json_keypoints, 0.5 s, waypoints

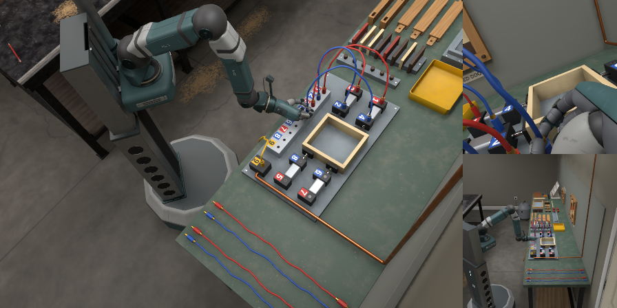R 604 -230 903, 88 21 -43, 24 -97 1, 0, tips 20 37 104, 19 54 106, 7 43 66. Base. Camera 327 -1014 2100, -3 50 -87, 96 -22 -16
{"arm": {"points": [498.6, -254.7, 954.7, 601.5, -220.0, 902.7, 606.3, -239.5, 902.9], "thumb": [19.5, 37.2, 103.5], "index": [19.5, 54.3, 105.8], "middle": [6.8, 43.3, 65.6]}, "base": [0.0, 0.0, 0.000]}

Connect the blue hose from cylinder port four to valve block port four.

{"arm": {"points": [484.0, -257.3, 961.0, 583.9, -209.7, 908.4, 594.9, -258.0, 909.0], "thumb": [16.3, 12.9, 112.9], "index": [15.7, 82.7, 113.4], "middle": [6.8, 42.8, 71.2]}}
